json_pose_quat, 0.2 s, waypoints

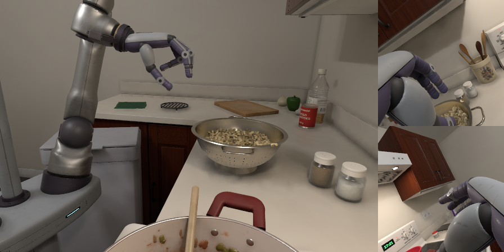R 301 -215 313, 97 13 -21, 22 -86 46, 106, tips 16 -12 136, 28 115 137, 6 116 138, -18 116 134. L 454 182 278, 52 14 -84, -74 -42 -53, 40, tips 16 -23 137, 25 -80 138, 6 -80 138, -11 -30 88. Camera 763 -342 342, -45 85 -29, 88 47 2
{"right": {"position": [0.301, -0.215, 0.313], "rotation": [0.112, 0.740, 0.240, 0.618], "gripper": 0.106, "thumb": [0.016, -0.012, 0.136], "index": [0.028, 0.115, 0.137], "middle": [0.006, 0.116, 0.138], "ring": [-0.018, 0.116, 0.134]}, "left": {"position": [0.454, 0.182, 0.278], "rotation": [0.204, -0.821, 0.497, -0.192], "gripper": 0.040, "thumb": [0.016, -0.023, 0.137], "index": [0.025, -0.080, 0.138], "middle": [0.006, -0.080, 0.138], "ring": [-0.011, -0.030, 0.088]}}

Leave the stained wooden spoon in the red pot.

{"done": true}
